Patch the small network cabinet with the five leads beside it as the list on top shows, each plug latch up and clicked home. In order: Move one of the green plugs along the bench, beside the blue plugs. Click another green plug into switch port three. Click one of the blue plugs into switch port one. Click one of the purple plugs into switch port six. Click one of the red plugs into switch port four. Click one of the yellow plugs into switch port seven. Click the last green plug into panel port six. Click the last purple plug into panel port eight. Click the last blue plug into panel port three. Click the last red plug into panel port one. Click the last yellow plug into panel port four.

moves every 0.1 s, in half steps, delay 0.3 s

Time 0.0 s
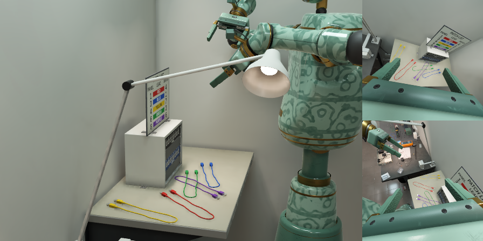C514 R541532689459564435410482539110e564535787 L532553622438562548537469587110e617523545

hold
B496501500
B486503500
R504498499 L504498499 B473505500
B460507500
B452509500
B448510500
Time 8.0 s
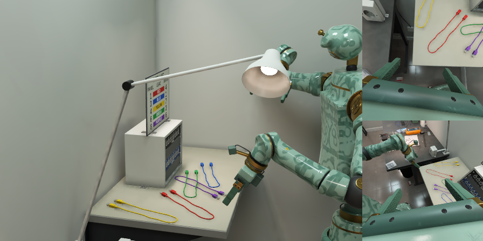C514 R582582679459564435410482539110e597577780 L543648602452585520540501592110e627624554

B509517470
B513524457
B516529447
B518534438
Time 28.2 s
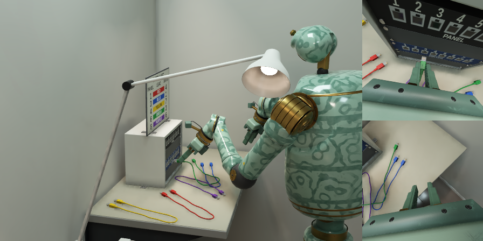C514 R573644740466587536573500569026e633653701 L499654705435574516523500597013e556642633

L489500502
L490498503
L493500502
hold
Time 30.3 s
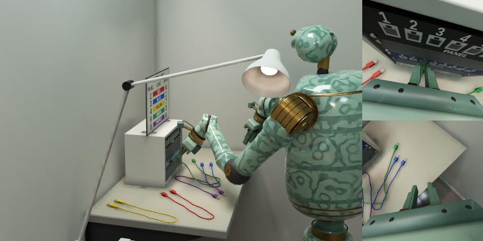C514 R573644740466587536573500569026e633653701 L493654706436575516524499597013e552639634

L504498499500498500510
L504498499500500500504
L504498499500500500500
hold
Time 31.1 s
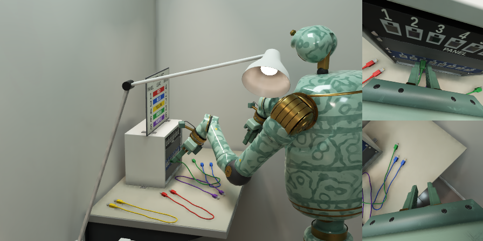C514 R573644740466587536573500569026e633653701 L494654706435574516523499597017e553640634

R459508503505518504500e489494520 L510474495
R442510503507524504500e481488532 L517464489499498496500
R427512503509530505500 L522462474498490489500
R416516505510536508500 L522466459496484482500
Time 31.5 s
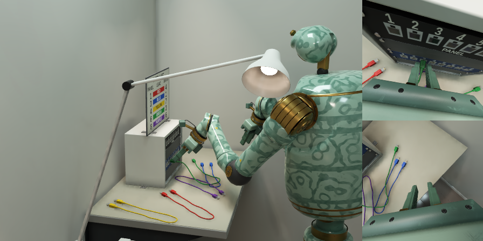C514 R568646741468586540578500563026e631652703 L495651706435574516523499597017e554640635

R413518506510538508500 L515474442496476469500
R420518505511534506500 L510486432496472463500e536480548
R453510501507520504500 L507494454496482475500e502488518
R484502499 Le468496487
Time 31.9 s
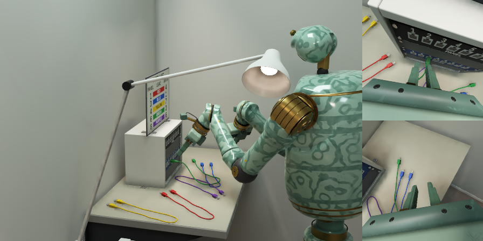C514 R550649742477582553592499540026e622646709 L499644697446584508512498599017e561639642

Le456500474
Le455498472
Le453496471
Le451492469
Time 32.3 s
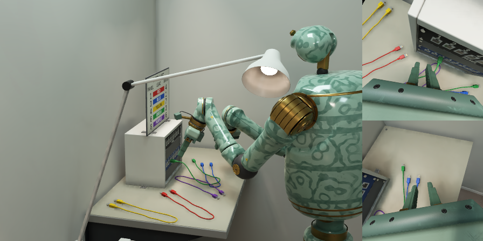C514 R544651742481580557595500532026e617643710 L500643691455589503504499600017e557637641

L501502498e450488468
Le448482467
L500500500e443476468
Le438466466
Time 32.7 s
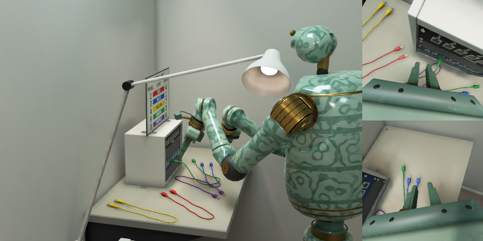C514 R544651742481580557595500532026e617643710 L500643691455589502504499600017e547636634

Le433456462
Le432446464
Le437438468
L501500498501500498500e442430472
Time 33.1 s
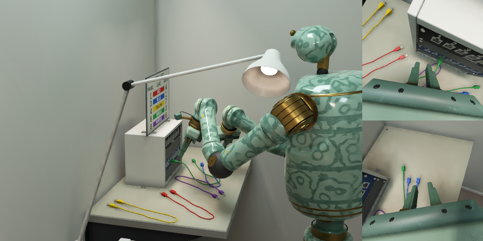C514 R544651742481580557595500532026e617643710 L500643691455589502504499600017e533628626

Le449426476
Le455424483
L500498500501500498508e462422487
R476508502502512501500 L501498473501490484500e465430471
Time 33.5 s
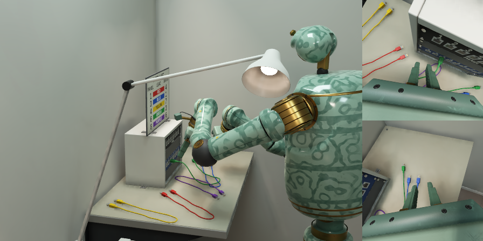C514 R544651742481580557595500532026e617643710 L500644691455589502503500600017e520614620

R439518505508526503500 L503496436502474463500e470450445
R423528503510530501500 L504496415504466451500
R429532503510528501500 L504496413507464449500
R449532506508524503500 L506494413510464451500
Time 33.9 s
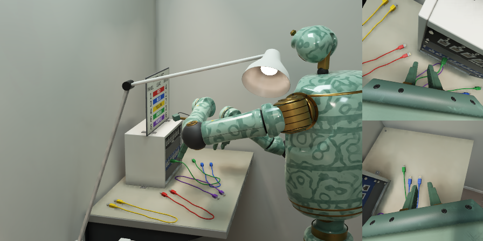C514 R537653743486578561597500523026e611639710 L500643684467594499494499600025e513599613

R466532507505516504500 L506494413515464450500
R481526506501508503500 L506494413517464451500
R492518506 L506492413520464454500
R499510504 L504492421520466458500
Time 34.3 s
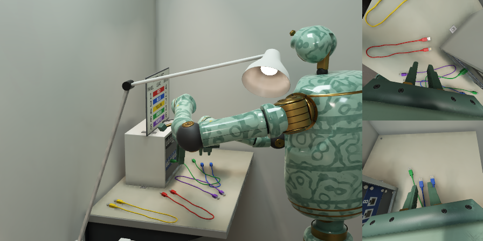C514 R525661744497575566600499505026e599627709 L501643665503600503467499594025e511597593

L502492431520470465500
L503494448515478474500
L503496465510488484500
L502498482505494491500
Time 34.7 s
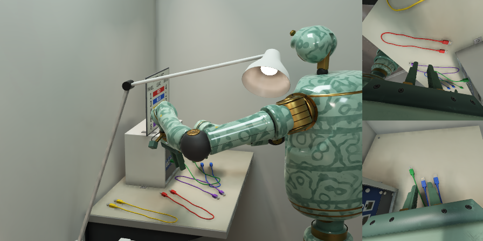C514 R524663745498575566600500504026e598626709 L502641648531592522443499582025e515597570

L502500494
L500500500
hold
hold
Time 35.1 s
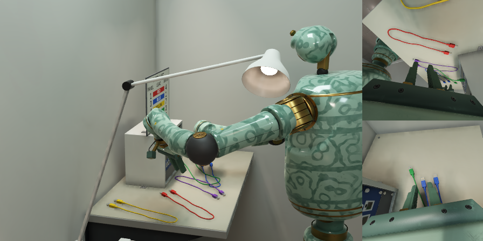C514 R524663745498575566600500504026e598626709 L502641643537588529438500578025e518596564

R501504503
R500512506
R500522513502498501500
R501530517
R502530513500498500500
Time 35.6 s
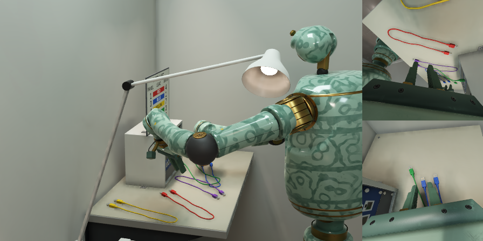C514 R524664745498575566600500504026e598626710 L502641643537588529438500579025e518596564

R501526509
R501520504
R500512500
R501504498
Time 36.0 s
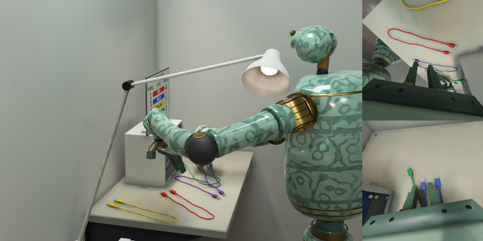C514 R524671748497574567600500505026e598626711 L502641643537588529438500579025e518596565

hold
R500502500498498499474
hold
hold
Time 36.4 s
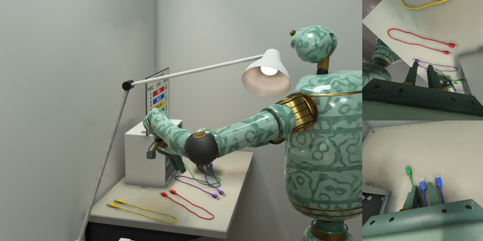C514 R524673749497574567600500505026e598625711 L502641643537588529438500579025e518596565

hold
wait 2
R503492499
R503482499
R498464493500496500500
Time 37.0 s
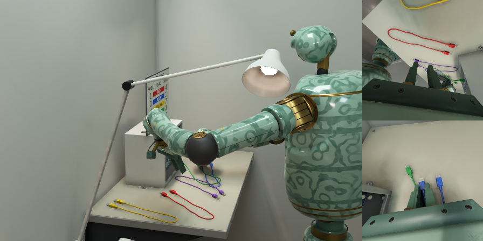C514 R524673749496575566600500506012e598625711 L502641643537588529438500579025e518596565

R496450482502490501500
R490436467502480501500
R484428452501472498500
R480428440499464497500
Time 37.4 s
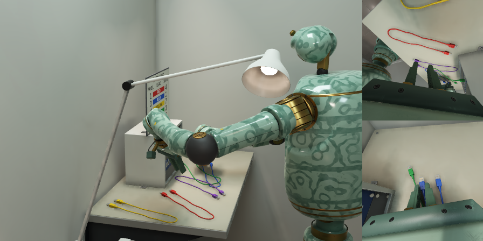C514 R523666747493575566600500510012e600627711 L502641643537588529438500579025e518596565

R477436431500458500500
R474450421500450500500e506508500
R473468413498446499500e507504504
R468482407498442499500e506504506
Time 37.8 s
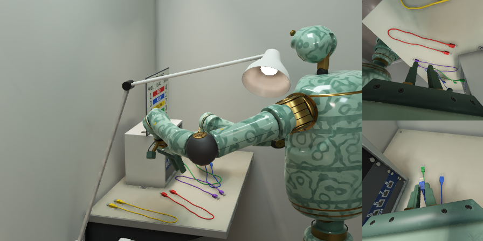C514 R519650734476574562593500537012e601630709 L502641643537588529438500579025e518596565

R466494400498438499500
R465500397498436499500
R466504400497438501500
R465512410497444501500
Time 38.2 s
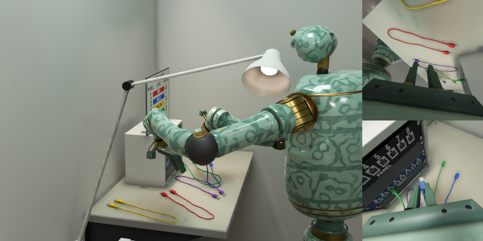C514 R512645713452575546568499573012e603631710 L502641643537588529438500579025e518596565

R467518430498454499500
R467524455498468499500
R468528476499480502500
R473524491
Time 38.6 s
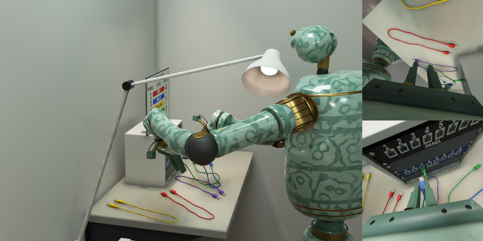C514 R505648693437575522533500595012e601628712 L502641643537588529438500579025e518596565

R480516502
R487510506498500499500
R492504504
hold
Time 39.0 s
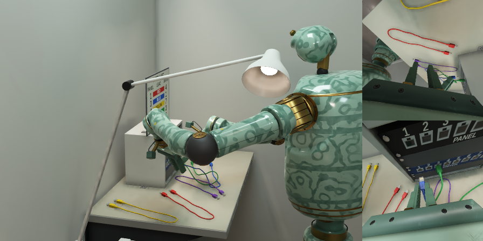C514 R499653690435574516524500597012e599626712 L502641643537588529438500579025e518596565

hold
hold
R495498503
R490498505499500502500
R488496504
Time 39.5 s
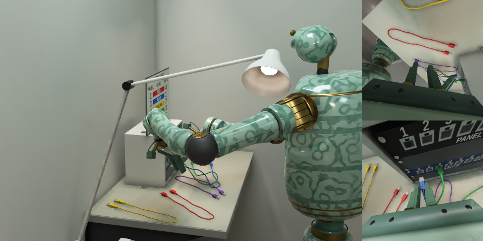C514 R498653691435575516524500597012e598625712 L502641643537588529438500579025e518596565

R488498504
R487498502
R487498502
R489498502
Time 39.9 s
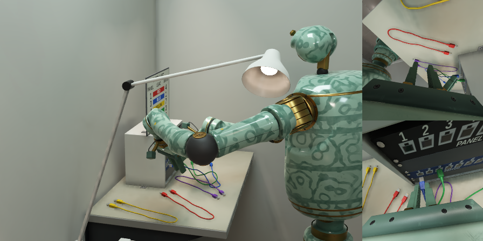C514 R495653692435574515524501597012e597623712 L502641643537588529438500579025e518596565

R490498503
hold
hold
hold
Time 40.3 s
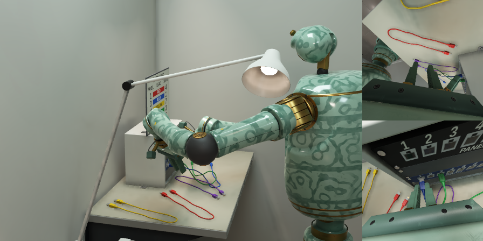C514 R493653692435574515524501597012e595621711 L502641643537588529438500579025e518596565

hold
R493500502
R488500504
R484500505
R479500506
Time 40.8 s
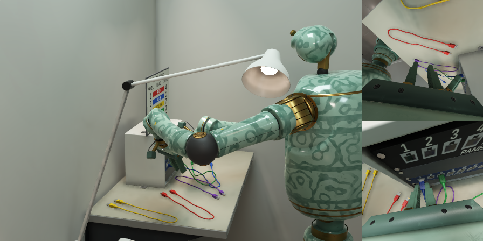C514 R492653692435574515524501597012e595620710 L502641643537588529438500579025e518596565

R479500506
R478498507501500504500
R477498507
hold
